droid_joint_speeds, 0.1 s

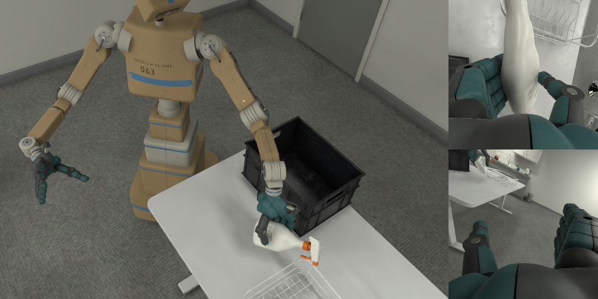R joints 19 33 64 121 -64 -26, 640 -273 124, 56 82 -7, 78 -50 37, 156, tips 0 -96 181, 43 93 184, 14 93 184, -14 93 184, -43 93 184. L joints 44 47 50 -143 74 -49, 707 605 131, 43 13 -89, 77 -57 29, 54, tips 0 44 180, 43 -36 184, 14 -36 184, -14 -36 184, -43 -36 184. Torso joints 481. Camera 1491 508 1458, -66 -9 -75, -17 98 4

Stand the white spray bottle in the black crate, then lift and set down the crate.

[0.00, 0.00, 0.00, 0.00, 0.00, 0.00, 0.00, 0.000, 0.000, 0.000, 0.000, 0.000, 0.000, 0.000, 0.000, 0.000, 0.000, 0.000, 0.000, 0.000, 0.000, 0.000, -0.02, 0.01, 0.04, 0.01, 0.02, 0.01, 0.75, 0.000, 0.000, 0.000, 0.000, 0.000, 0.000, 0.000, 0.000, 0.000, 0.000, 0.000, 0.000, 0.000, 0.000, 0.000, 0.000]
